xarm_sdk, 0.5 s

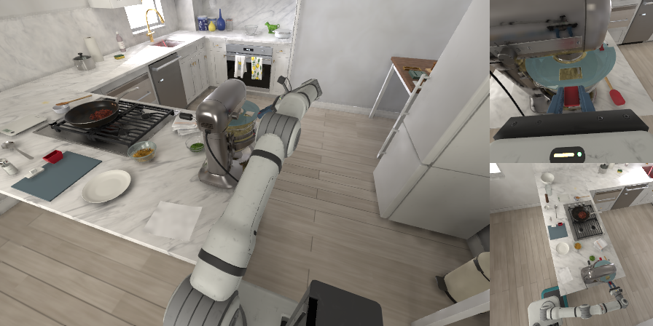R 163 -727 279, 82 1 -58, 0 -100 -1, 27. Base. Head -70 42. Camera -47 72 731, 25 -70 -67, -94 -34 0
arm.set_servo_cartesian([163.5, -726.5, 278.5, -179.3, -54.7, -0.4])
arm.set_gripper_position(212)
base.move(0.0, 0.0, 0.0)
head.move(-70.1, 42.1)

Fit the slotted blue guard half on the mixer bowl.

arm.set_servo_cartesian([166.9, -727.4, 261.0, -178.9, -55.1, -0.7])
arm.set_gripper_position(0)
head.move(-69.9, 42.0)
